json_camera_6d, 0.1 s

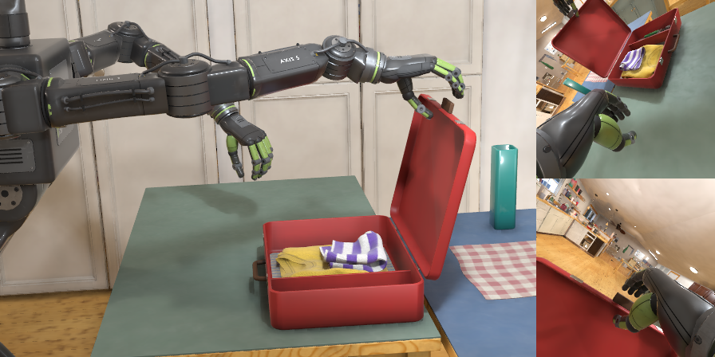R 327 -146 1593, 62 74 24, 78 -61 -15, 50, tips 15 15 125, 21 79 126, 4 79 126, -12 80 121, -28 82 109. L -46 -13 1963, 12 95 27, -77 -8 64, 30, tips 15 -24 124, 21 -69 125, 4 -70 125, -12 -70 122, -28 -72 109. Base. Camera 672, -5 -96 -28
{"right": {"position": [0.327, -0.146, 1.593], "rotation": [-0.041, -0.282, 0.959, 0.780, -0.609, -0.146], "gripper": 0.050, "thumb": [0.015, 0.015, 0.125], "index": [0.021, 0.079, 0.126], "middle": [0.004, 0.079, 0.126], "ring": [-0.012, 0.080, 0.121], "little": [-0.028, 0.082, 0.109]}, "left": {"position": [-0.046, -0.013, 1.963], "rotation": [-0.629, 0.287, -0.723, -0.767, -0.080, 0.636], "gripper": 0.030, "thumb": [0.015, -0.024, 0.124], "index": [0.021, -0.069, 0.125], "middle": [0.004, -0.070, 0.125], "ring": [-0.012, -0.070, 0.122], "little": [-0.028, -0.072, 0.109]}, "base": [0.000, 0.000, 0.000]}

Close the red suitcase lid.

{"right": {"position": [0.326, -0.144, 1.593], "rotation": [-0.040, -0.282, 0.959, 0.780, -0.608, -0.146], "gripper": 0.036, "thumb": [0.015, 0.028, 0.125], "index": [0.022, 0.067, 0.126], "middle": [0.004, 0.067, 0.126], "ring": [-0.012, 0.068, 0.121], "little": [-0.028, 0.071, 0.109]}, "left": {"position": [-0.046, -0.013, 1.963], "rotation": [-0.629, 0.287, -0.723, -0.768, -0.080, 0.636], "gripper": 0.030, "thumb": [0.015, -0.024, 0.124], "index": [0.021, -0.070, 0.125], "middle": [0.004, -0.070, 0.126], "ring": [-0.012, -0.070, 0.121], "little": [-0.027, -0.072, 0.109]}, "base": [0.000, 0.000, 0.000]}
